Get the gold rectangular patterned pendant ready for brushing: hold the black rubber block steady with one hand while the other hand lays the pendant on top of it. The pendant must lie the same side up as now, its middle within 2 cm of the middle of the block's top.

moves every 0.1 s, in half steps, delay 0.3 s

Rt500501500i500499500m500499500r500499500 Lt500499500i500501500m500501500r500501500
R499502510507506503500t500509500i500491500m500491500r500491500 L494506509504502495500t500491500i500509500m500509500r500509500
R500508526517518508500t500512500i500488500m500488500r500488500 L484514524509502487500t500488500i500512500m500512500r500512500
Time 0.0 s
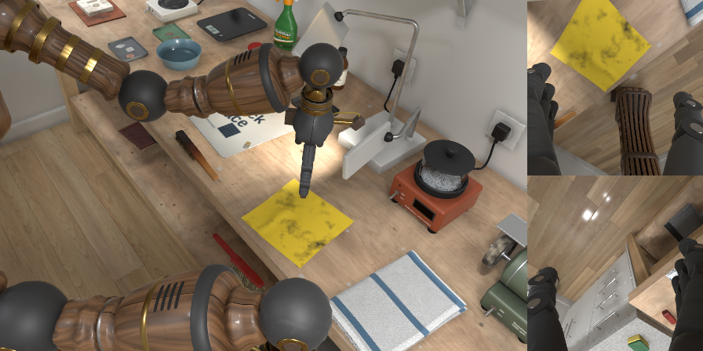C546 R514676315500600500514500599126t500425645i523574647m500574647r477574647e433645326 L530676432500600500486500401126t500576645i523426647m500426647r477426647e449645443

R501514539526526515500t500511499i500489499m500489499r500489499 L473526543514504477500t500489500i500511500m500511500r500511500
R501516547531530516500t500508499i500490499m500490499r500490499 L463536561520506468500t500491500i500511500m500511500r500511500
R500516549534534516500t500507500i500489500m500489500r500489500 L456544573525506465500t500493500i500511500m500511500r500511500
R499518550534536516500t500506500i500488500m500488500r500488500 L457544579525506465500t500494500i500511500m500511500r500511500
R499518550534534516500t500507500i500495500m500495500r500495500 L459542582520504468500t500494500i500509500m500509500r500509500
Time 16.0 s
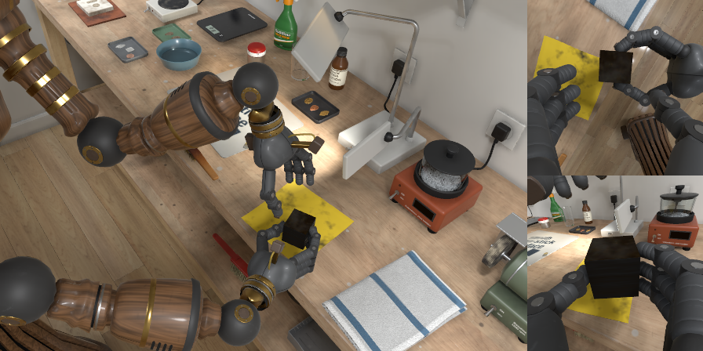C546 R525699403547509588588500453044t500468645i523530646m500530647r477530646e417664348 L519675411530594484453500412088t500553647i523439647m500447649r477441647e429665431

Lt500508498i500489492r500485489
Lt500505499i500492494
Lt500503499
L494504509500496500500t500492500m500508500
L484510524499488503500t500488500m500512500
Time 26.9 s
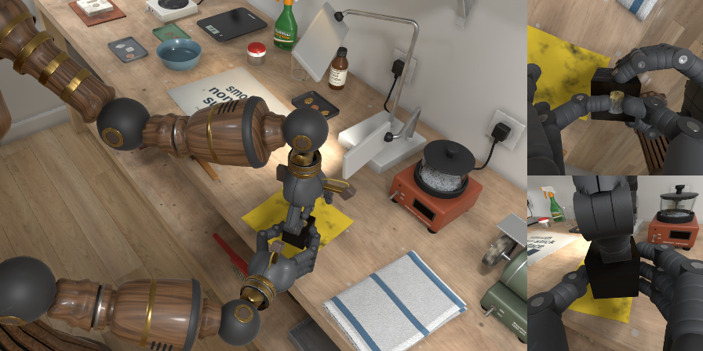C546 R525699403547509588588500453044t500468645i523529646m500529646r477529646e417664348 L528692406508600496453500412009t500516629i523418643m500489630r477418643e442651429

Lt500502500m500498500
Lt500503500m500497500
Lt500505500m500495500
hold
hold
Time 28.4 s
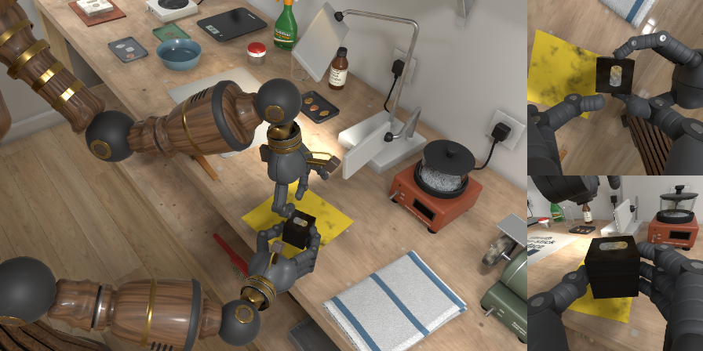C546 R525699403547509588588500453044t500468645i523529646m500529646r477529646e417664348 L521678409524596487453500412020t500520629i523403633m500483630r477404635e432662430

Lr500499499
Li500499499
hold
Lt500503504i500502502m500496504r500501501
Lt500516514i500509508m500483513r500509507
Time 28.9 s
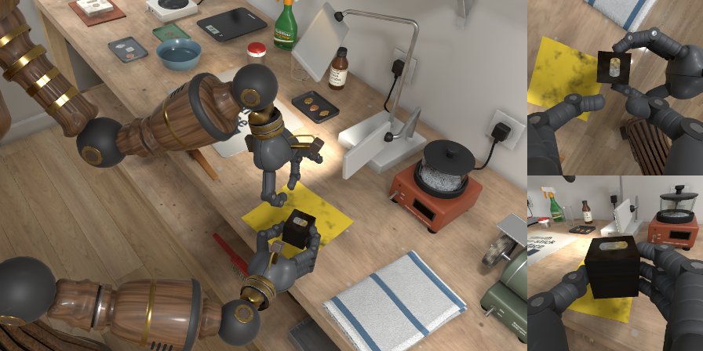C546 R525699403547509588588500453044t500468645i523529646m500529646r477529646e417664348 L520676410530594484453500412019t500520629i523398629m500483630r477398630e429665431

Lt500538518i500520513m500462517r500518512
Lt500545513i500523514m500451511r500520513
Lt500541504i500519510m500465504r500520510
Li500511505r500513506
Lt500514497m500491498
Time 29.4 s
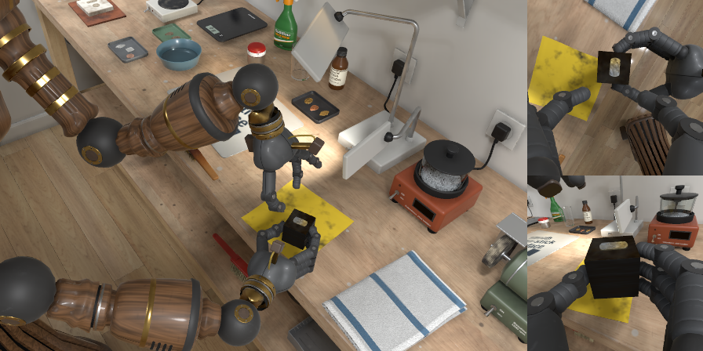C546 R525699403547509588588500453044t500468645i523529646m500529646r477529646e417664348 L519675410530594484453500412083t500549647i523415641m500448648r477413640e429665431

hold
Lt500501499i500503501m500500499r500503501
Lt500491500i500511501m500510500r500511501
Lt500489499i500513500m500512500r500513500
Lt500490500i500511500m500511500r500511500
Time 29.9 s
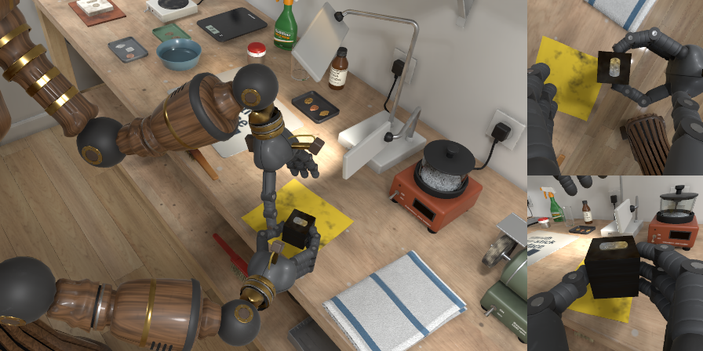C546 R525699403547509588588500453044t500468645i523529646m500529646r477529646e417664348 L519675410530594484453500412126t500574645i523426646m500428647r477426646e429665431

Lt500492499i500510499m500511499r500510499
Lt500493500i500511500m500511500r500511500
Lt500494500i500512500m500512500r500511500
Lt500493499i500512500m500505500r500512500
Lt500492499i500505500m500505500r500505500
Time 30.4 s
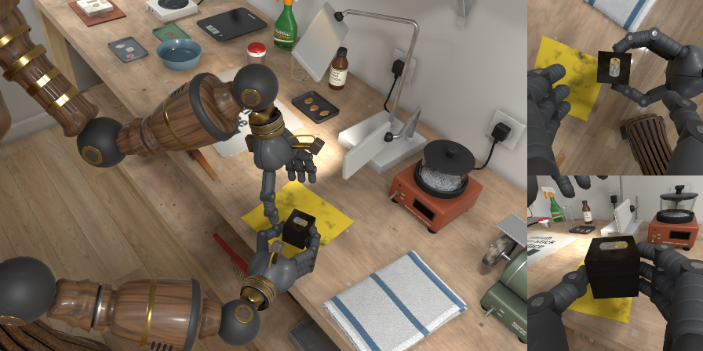C546 R525699403547509588588500453044t500468645i523529646m500529646r477529646e417664348 L519675410530594484453500412097t500561645i523444646m500446646r477444647e429665431

Lt500492500i500505500m500504500r500505500
Lt500491500m500504500
Lt500498500i500504500r500504500
Lt500501500i500501500m500501500r500501500
Lt500497500
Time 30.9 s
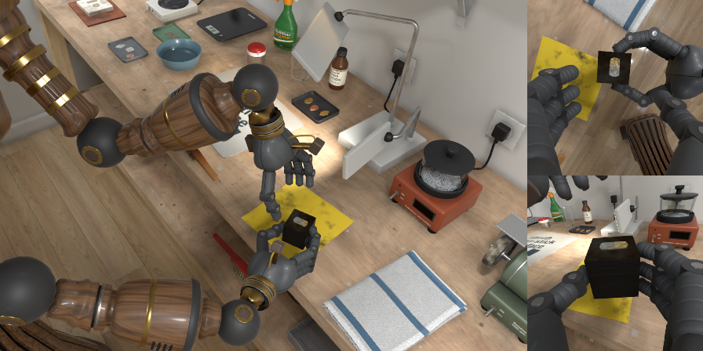C546 R525699403547509588588500453044t500468645i523529646m500529646r477529646e417664348 L519675410530594484453500412078t500551645i523455647m500455647r477455647e429665431

Lt500490500i500505500m500506500r500505500
Lt500498500i500499500m500501500r500499500
Lt500496500i500502500m500502500r500502500
L502510499t500489499i500507500m500506500r500507500
L507528496t500496500i500502500m500502500r500502500
L513542494t500491499i500505500m500506500r500505500
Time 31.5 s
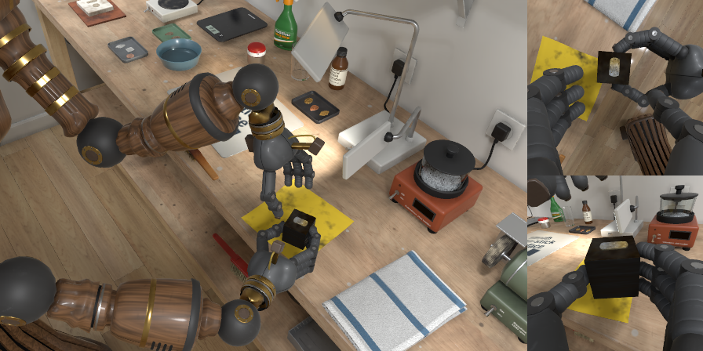C546 R525699403547509588588500453044t500468645i523529646m500529646r477529646e417664348 L519675410530594484453500412070t500545645i523458647m500458647r477458647e429665431

L515548493t500502500i500498500m500499500r500498500
L514550491m500498500
L514552491
L514546491
L512538493
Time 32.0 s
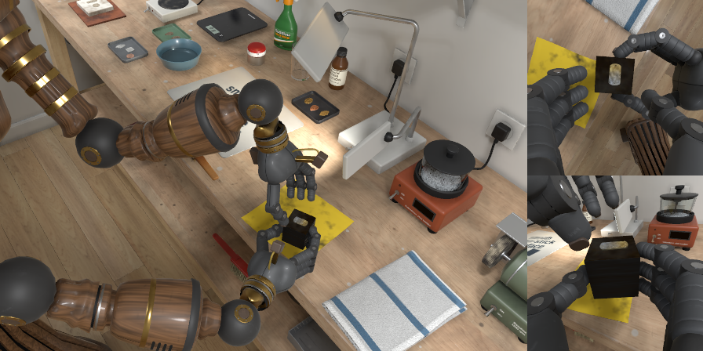C546 R525699403547509588588500453044t500468645i523529646m500529646r477529646e417664348 L523685408530594484453500412059t500539645i523462647m500462647r477462647e428666431

L507522496
L502508499
hold
Lt500498500i500502500m500502500r500502500
Lt500490500i500510500m500510500r500510500
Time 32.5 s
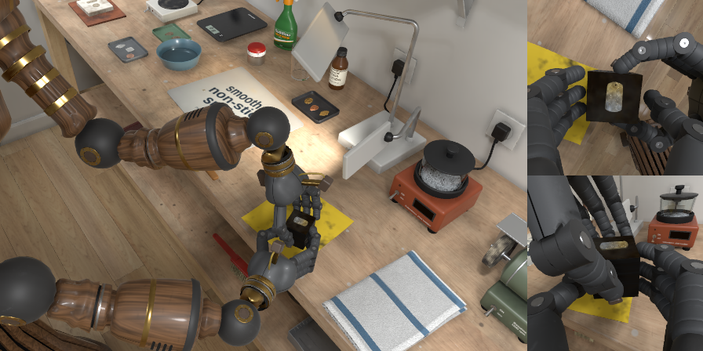C546 R525699403547509588588500453044t500468645i523529646m500529646r477529646e417664348 L526695407530594484453500412064t500541645i523460647m500460647r477460647e428666431

Lt500495500i500502500m500502500r500502500
Lt500499500i500501500m500501500r500501500
Lt500495500i500505500m500505500r500505500
Li500505500m500505500r500505500
Li500505500m500505500r500505500
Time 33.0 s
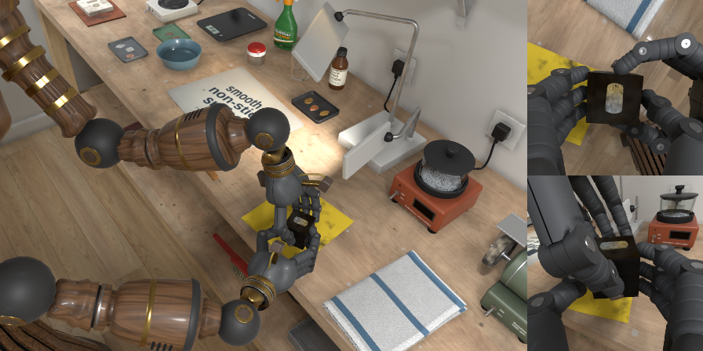C546 R525699403547509588588500453044t500468645i523529646m500529646r477529646e417664348 L526695407530594484453500412055t500536645i523464647m500464647r477464647e428666431

L497498499500502500500t500495499r500503499
Lt500484496i500509498m500508498r500509498
Lt500474491i500514497m500514497r500514497
Lt500474491i500515497m500515497r500514497
Rm500491498 Li500516497m500515497r500515497
Rt500515497i500492498m500491497r500492498 L500498500t500479493i500514497m500514497
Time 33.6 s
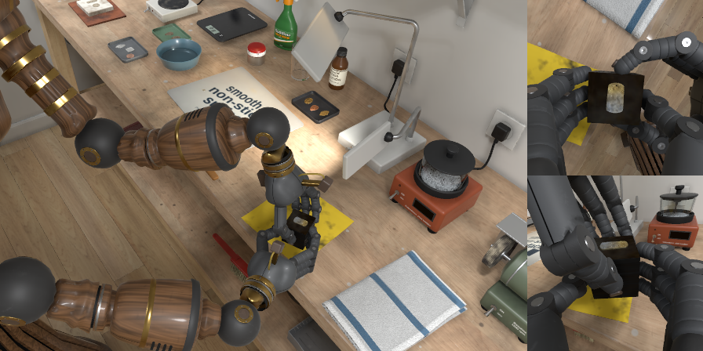C546 R525699403547509588588500453044t500468645i523529646m500529646r477529646e417664348 L526695407530594484453500412046t500532645i523468647m500468647r477468647e428666432

Rt500517496m500490497 Lt500482495i500512498m500512498r500512498
Rt500518496i500491498r500491498 Lt500484496i500511498m500510498r500510498
Rt500517496r500492498 Lt500487497i500509498m500509498r500509498
Rt500508499i500496499m500496499r500496499 Lt500488497m500508498r500508498
Rt500499500i500501500m500501500r500501500 Li500508498
Rt500498500i500502500m500502500r500502500 Lt500488497
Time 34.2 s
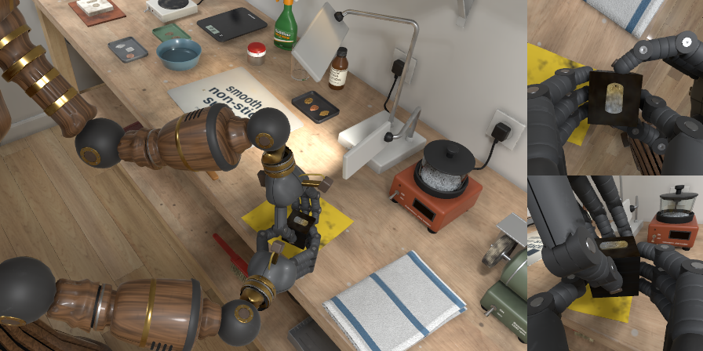C546 R525699403547509588588500453045t500467645i523530646m500529646r477530646e417664348 L526695407530594484453500412043t500530644i523469647m500469647r477470647e428666432

Rt500497500i500503500m500503500r500503500
Rt500496500i500504500m500503500r500504500 Lt500487497
Rt500491500i500509500m500508500r500509500 Lt500486497
Rt500493500m500508500
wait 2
Ri500502501m500502501r500502501
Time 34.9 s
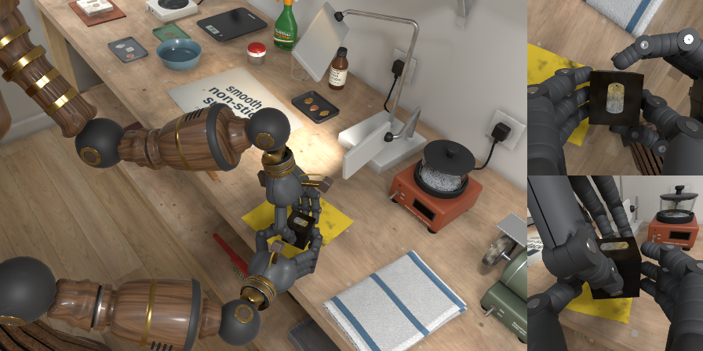C546 R525699403547509588588500453061t500459645i523538646m500538646r477538646e417664348 L526696407530594484453500412044t500531645i523470646m500470646r477470646e428666432

R494500490t500495500i500506501m500506501r500506501
R487500475i500505500r500505500
R476498458m500504500
R467498443
R465498437
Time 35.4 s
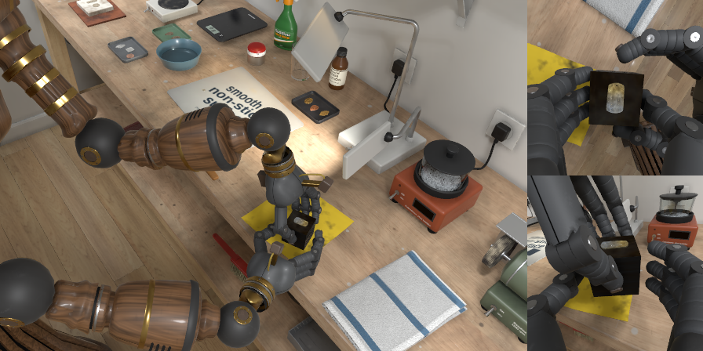C546 R524699401547509588588500453072t500455645i523545647m500544647r477544647e415666347 L526696407530594484453500412044t500531645i523470646m500470646r477470646e428666432

R467498440
R474500455
R483500468
R489498483
hold
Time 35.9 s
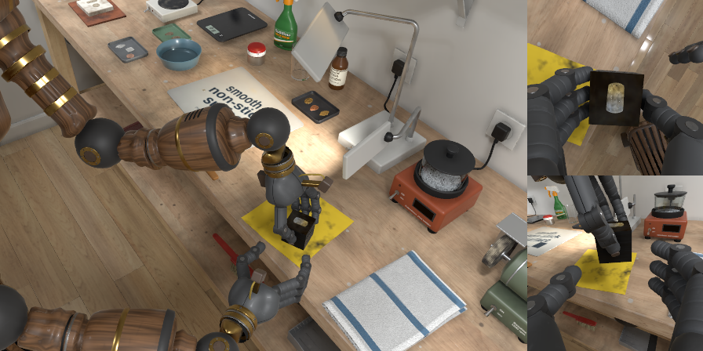C546 R515699386547509588588500453076t500453645i523546647m500546647r477546646e405674340 L526695407530594484453500412044t500531645i523470646m500470646r477470646e428666432

hold
R500498500
hold
L497500507500498500500
L494506528500496500500
L487512551500494500500
L484516572500492500500
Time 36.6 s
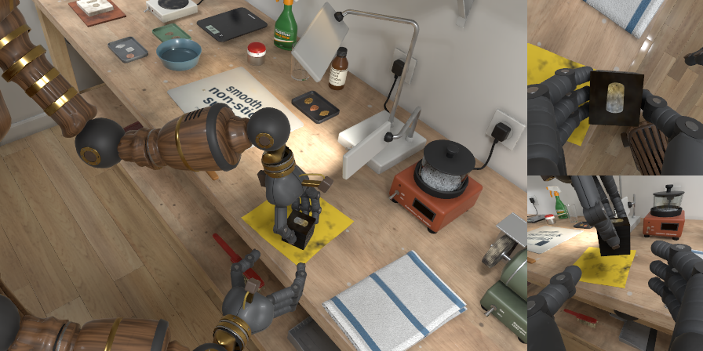C546 R514698383547509588588500453076t500453645i523546647m500546647r477546646e403675339 L526696407530594484453500412044t500531645i523470646m500470646r477470646e427666432

L482520584500490500500
L483522589500488500500
L482522587500488500500
L480522588500490500500
L480524588500490500500
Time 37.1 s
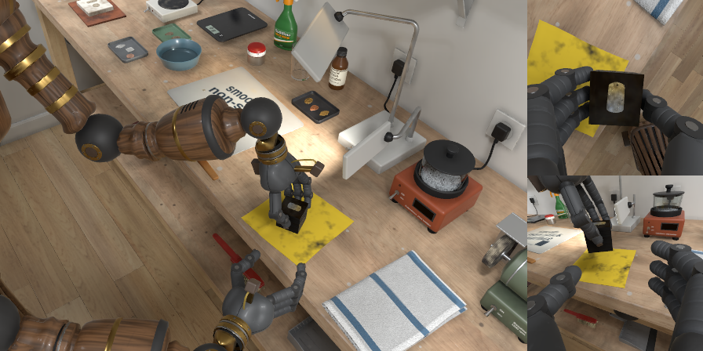C546 R514698383547509588588500453076t500453645i523546647m500546647r477546646e403675339 L522700424531594486460500409044t500531645i523470646m500470646r477470646e423673446

L483522589502488499500
L483520589500488500500
L483518589500488500500
L484518591500490500500
L486516591500490500500
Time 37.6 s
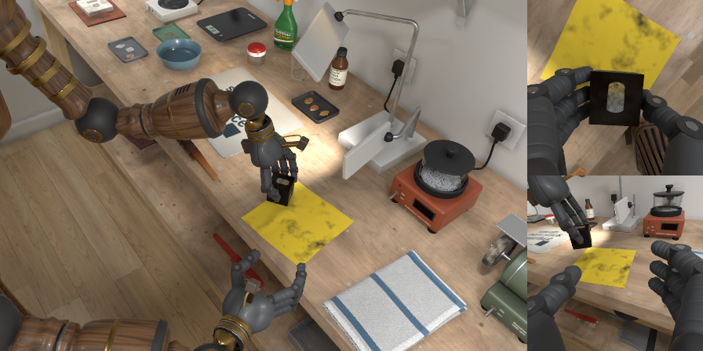C546 R514698383547509588588500453076t500453645i523546647m500546647r477546646e403675339 L517707449533594490470500405044t500531645i523470646m500470646r477470646e416676467

L486516591500488500500
L488514590500488500500
L489512592502490499500
L489510592502490499500
L492508592500490500500
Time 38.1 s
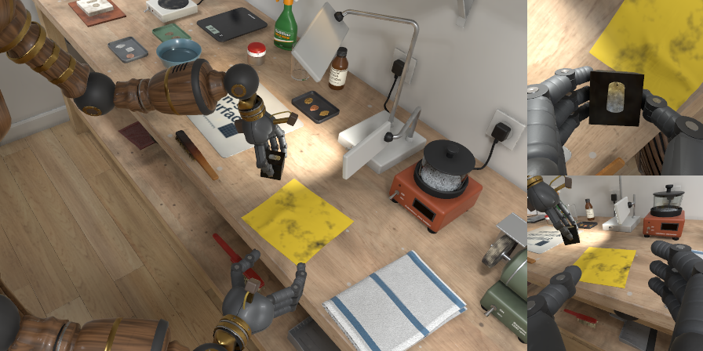C546 R514698383547509588588500453076t500453645i523546647m500546647r477546646e403675339 L514712474534594493480499402044t500531645i523470646m500470646r477470646e409673487

L492506592500490500500
L494504591500488500500
L496502592500488500500
L497500594500490500500
L497500594502490499500
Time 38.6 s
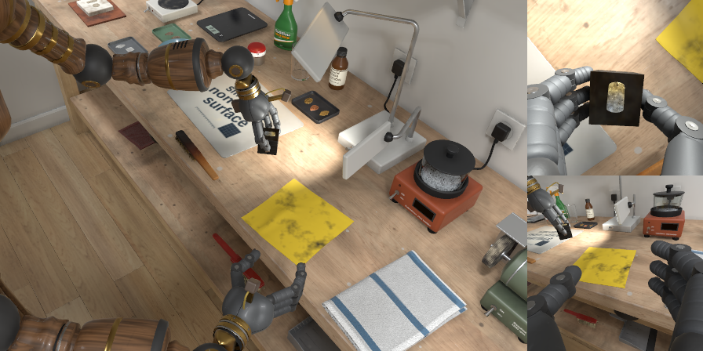C546 R514698383547509588588500453076t500453645i523546647m500546647r477546646e403675339 L511715500534594496490500401044t500531645i523470646m500470646r477470646e406665504

L497500594503490501500
L499498593501490502500
L498498591500490500500
L498498591502490499500
L498500591502490499500
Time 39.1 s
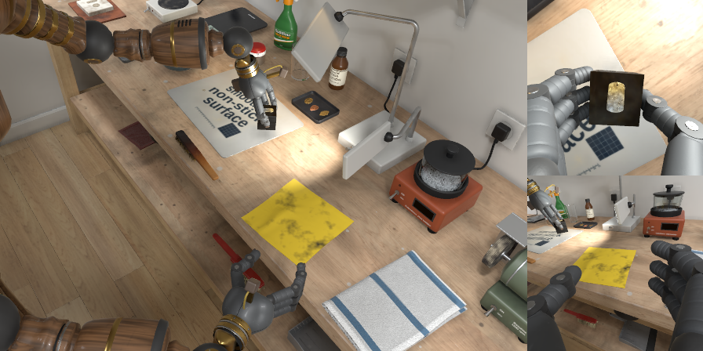C546 R514698384547509588588500453076t500453645i523546647m500546647r477546646e403675339 L511716526534594500500500400044t500531645i523470646m500470646r477470646e407656513

L498506584500490500500
L499516569500492500500
L500526545
L499532522502498499500
L499530506
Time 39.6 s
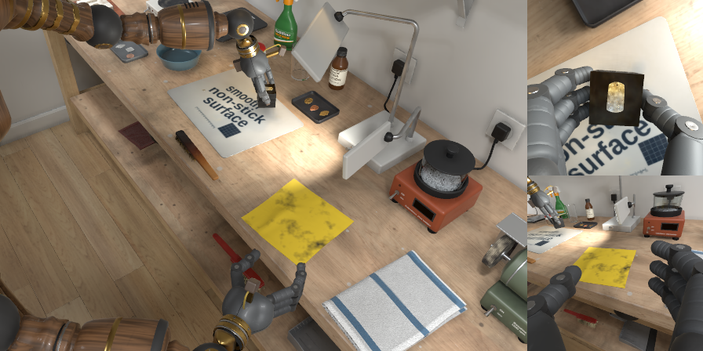C546 R514698384547509588588500453076t500453645i523546647m500546647r477546646e403675339 L511717550534594502509499400044t500531645i523470646m500470646r477470646e414649515

L499522498t500491497i500505499m500505499r500504499
L499510498t500498500i500501500m500501500r500501500
Lt500501500i500499500m500499500r500499500
Lt500502500i500497500m500497500r500498500
L500502500t500503500i500497500m500497500r500497500
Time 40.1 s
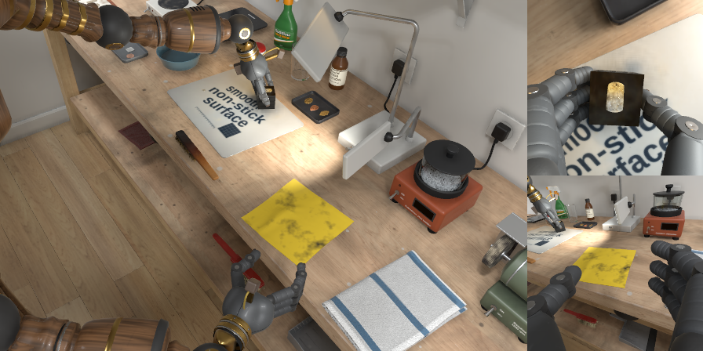C546 R514698383547509588588500453076t500453645i523546647m500546647r477546646e403675339 L511725555534594503510500401044t500532645i523469646m500470646r477470646e418649512

Lt500505500i500495500m500495500r500495500
Lt500515500i500487500m500487500r500487500
Lt500513500
hold
Lt500504500
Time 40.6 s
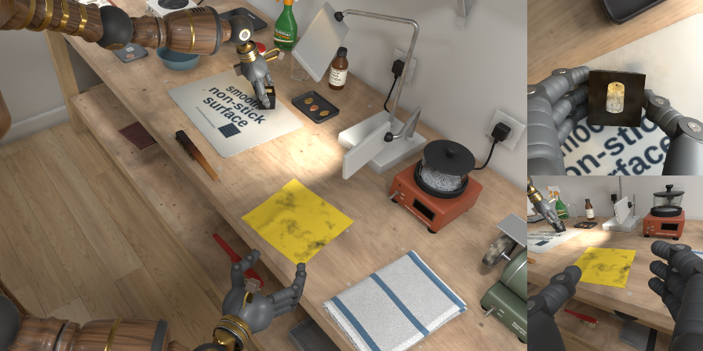C546 R514698383547509588588500453076t500453645i523546647m500546647r477546646e403675339 L511725555534594504510500401054t500536645i523465647m500465646r477465646e418649512

hold
hold
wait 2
L494482499
L488462500
L481444500
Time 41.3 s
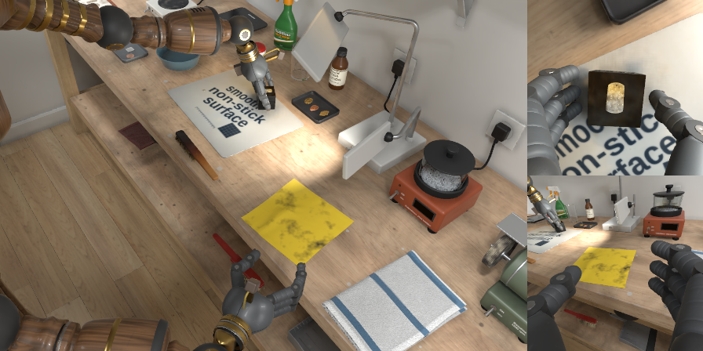C546 R514698383547509588588500453076t500453645i523546647m500546647r477546646e403675339 L511725555534594504510500401075t500547645i523454646m500454646r477455646e418649512

L477430498
L477418498
L479414497
L481418496
L482428497
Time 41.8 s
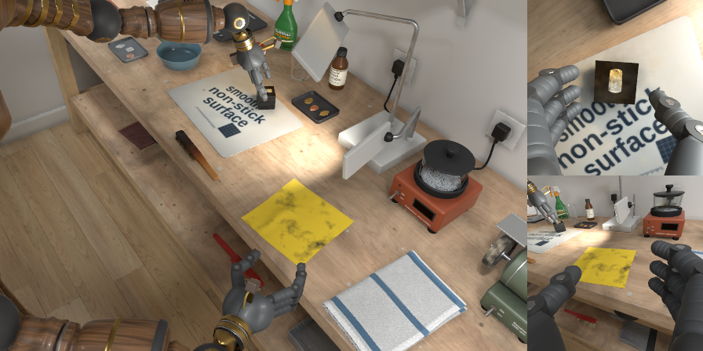C546 R514698384547509588588500453076t500453645i523546647m500546647r477546646e404675339 L507712554534594504511500401075t500547645i523454646m500454646r477455646e406646522

L487446499
L491462501
L496480500
hold
hold
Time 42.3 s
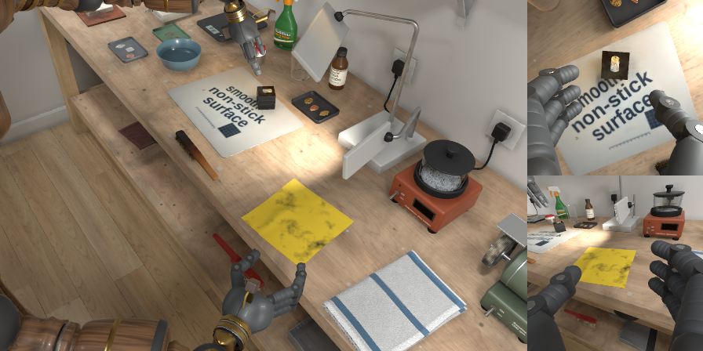C546 R514698383547509588588500453076t500453645i523546647m500546647r477546646e404675339 L502693554534594504511500401075t500547645i523454646m500454646r477455646e399635532

hold
hold
hold
hold
hold
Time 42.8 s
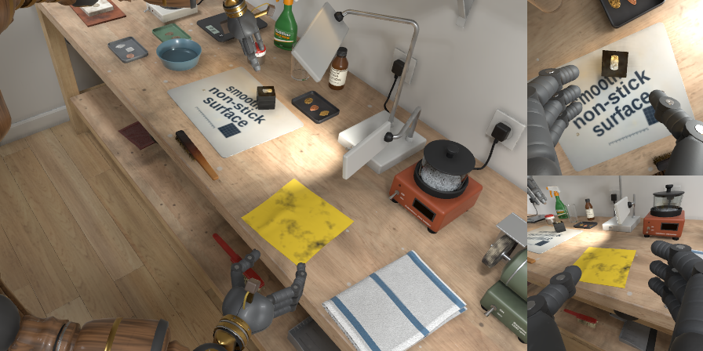C546 R514698383547509588588500453076t500453645i523546647m500546647r477546646e403675339 L502691554534594504511500401075t500547645i523454646m500454646r477455646e398634532

hold
hold
hold
hold
hold
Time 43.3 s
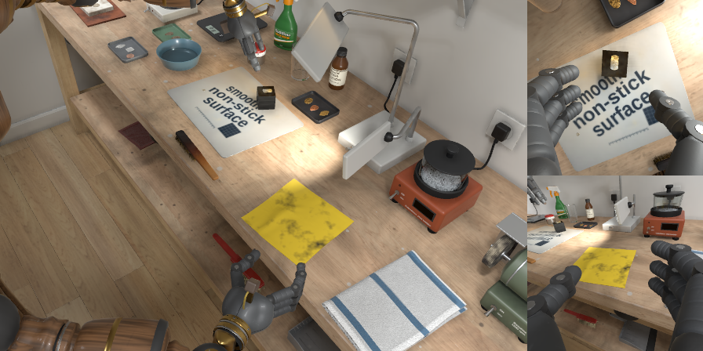C546 R514698383547509588588500453076t500453645i523546647m500546647r477546646e403675339 L502691554534594504510500401075t500547645i523454646m500454646r477455646e398634532

done
